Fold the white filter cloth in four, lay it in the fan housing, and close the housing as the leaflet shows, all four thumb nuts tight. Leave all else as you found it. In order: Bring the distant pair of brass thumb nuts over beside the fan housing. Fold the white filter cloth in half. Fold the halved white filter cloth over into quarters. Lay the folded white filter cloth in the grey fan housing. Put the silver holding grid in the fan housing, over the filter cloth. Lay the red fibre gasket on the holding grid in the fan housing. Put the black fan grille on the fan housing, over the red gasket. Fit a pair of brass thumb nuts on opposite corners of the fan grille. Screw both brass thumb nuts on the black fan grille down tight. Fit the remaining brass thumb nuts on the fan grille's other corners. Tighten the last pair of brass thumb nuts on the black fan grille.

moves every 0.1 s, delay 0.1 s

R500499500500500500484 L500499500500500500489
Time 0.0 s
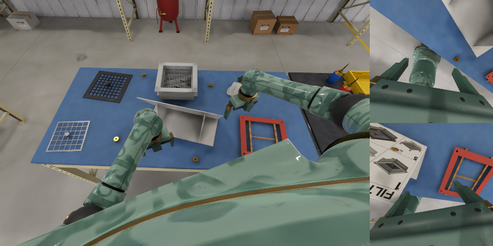C560 R565667357500600500593500536110e604584303 L474667312500600499593500536110e449612245 E479560

R501486497 L494488500
R502466494500500500474 L486469501500500500490
R502452491 L480457502e498500500
R500448490500500500484 L477454503500500500489e493498506
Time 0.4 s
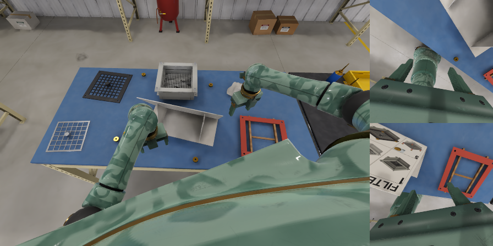C560 R565655355500600500593500536077e610577303 L469656313500600500593500536088e449612244 E479560

R495450488 L472456506e494496510
R488454485499502500490 L468460509500500500489e501494512
R482460482499504500500 L466466512e499492515
R477465480499506500500 L466470514500500501489e470488520
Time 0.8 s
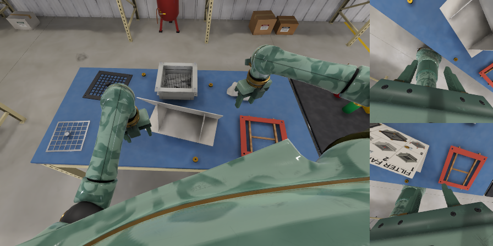C560 R561636349500600501594499533051e615568303 L457640316501600500593499536067e447610249 E479560

R471469479499507500500 L464473515e439481524
R466470478499507500500 L460474515500500501496e431474523
R463471476499507500500 L458475516499500500500e439469520
R462472475500507500500 L459475517e448466518
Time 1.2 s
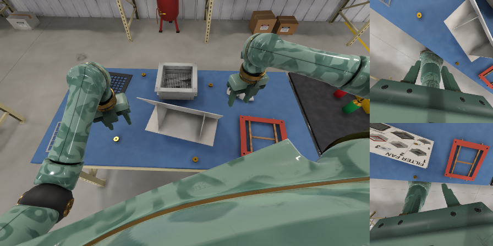C560 R548623340500600500597500523051e612567307 L441628323499600500593501536052e422600258 E479560

R463473474500507500500 L460475517e455464515
R463472475500507500500 L460475517e461463512
R462472475499508500500 L459474517e466462510
R462472475499508500500 L458475517e475466510
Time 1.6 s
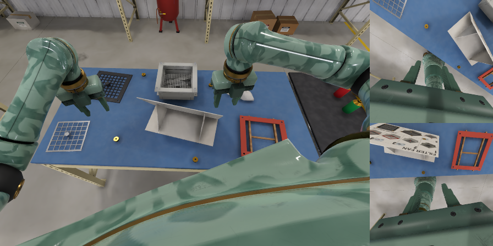C560 R532611330500600501599499512051e602566317 L423618330500600500593501536052e405584264 E479560

R462472475500507500500 L458475518
R463472475500507501500 L460474518
R473479481499506501500 L471480513
R488490491499503500500 L487491505
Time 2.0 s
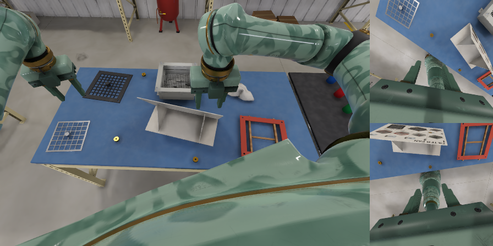C560 R517600320500600501600500503051e588559327 L407608337500600500593500536052e401573268 E479560

hold
hold
hold
hold
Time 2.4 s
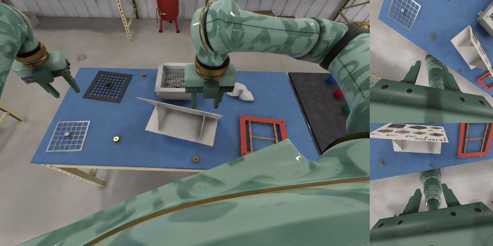C560 R517600319500600500600500502051e587559328 L407607337500600500593500536052e401573268 E479560

hold
R499500499
R499500499
hold
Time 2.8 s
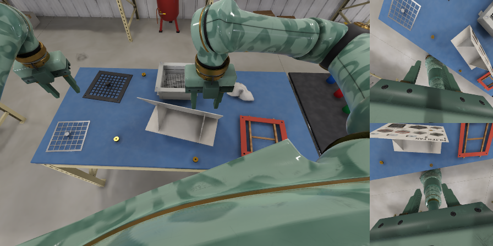C560 R516600319500600500600500502051e587559328 L407608337500600500593500536052e401573268 E479560

hold
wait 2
R501502500 L500501500
R501505500e502497501 L500505500e496501499
R500509500e503496503 L500509500e492503499
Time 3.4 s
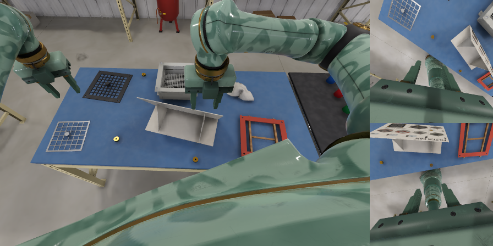C560 R516601319500600500600500502051e587558328 L407608338500600500593500536052e401573268 E479560

R500512500e502499503 L500513499e492507499
R500516499e502504502 L500516499e494510499
R500519499e502508501 L500519500e495513499
R500523500e501512501 L500523500e495516499
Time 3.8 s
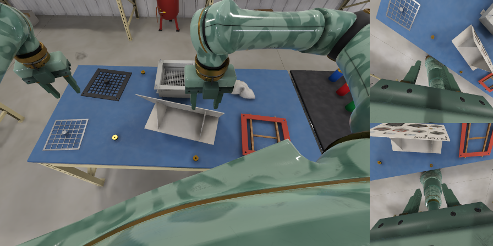C560 R516601319500600500600500502051e588552329 L407608337500600500593500536052e398570268 E479560

R500525500e501515501 L500526499e495518499
R500524500e501515501 L500524499e496518499
R500521499e501515501 L500521500e497518500
R500520500e501516501 L500521500e497518500
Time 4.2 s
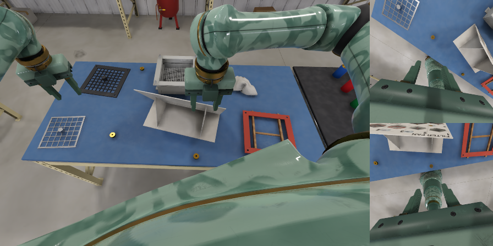C560 R516602319500600500600500502051e588550329 L407609337500600500593500536052e396568267 E479560

R501521499e501516501 L500521499e497518500
R500520500e500515501 L500519499e497517500
R500518499e500515501 L500518500e497516500
R500518499e500515501 L501518500e497517501
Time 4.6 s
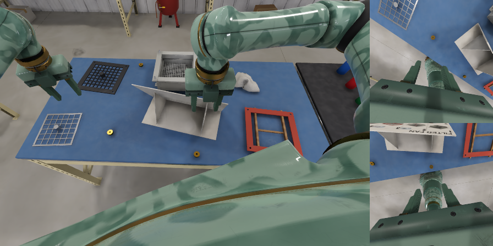C560 R517602319500600500600500502051e588548329 L407610337500600500593500536052e395567266 E479560

R500520499e500516502 L501520499e497519500
R500520500e500517502 L500521499e497519500
R500519500e500517502 L499519500e497518501
R500521500e500518502 L500520500e497519501
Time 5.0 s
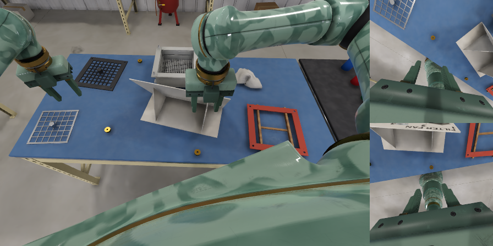C560 R517601318500600500600500502051e588546329 L407609336500600500593500536052e394566266 E479560

R500523499e500519502 L500523499e497520500
R500520499e500517502 L500521499e497518500
R500518500e500515502 L500519500e497517501
R500519500e500516502 L501519500e497517501
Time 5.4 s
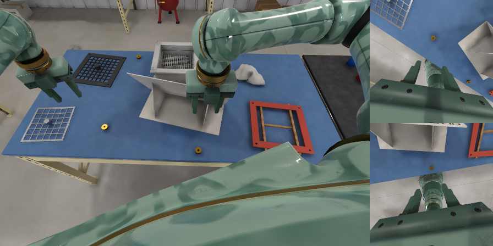C560 R517602317500600500600500502051e589545329 L407610335500600500593500536052e393566265 E479560

R501518500e500516502 L501518499e496517501
R500519500e500517502 L500519500500500499500e496518501
R500520499e500518503 L499520500e496519501
R500522499e499519503 L500521499e496519501
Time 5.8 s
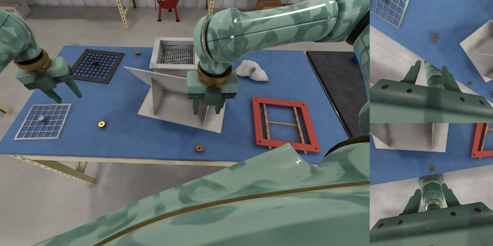C560 R518602316500600500600500502051e589543329 L408610334500600500593499536052e392565264 E479560

R500521500e500518503 L500520499e496519501
R500520500e500518503 L501521499e496519502
R500520500e500518503 L500521500e496519502
R500520499e500517503 L500520500e496518502
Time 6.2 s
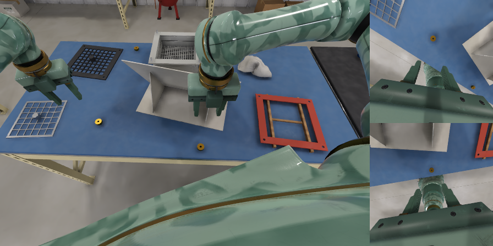C560 R518602314500600500600500502051e589542328 L409610332500600500593499536052e391564262 E479560

R500519499e500516503 L500519499e496517502
R501518499e500516503 L500518499e496516502
R501518500e500516503 L500517499e496516502
R500518500e499515504 L500517500e496516502
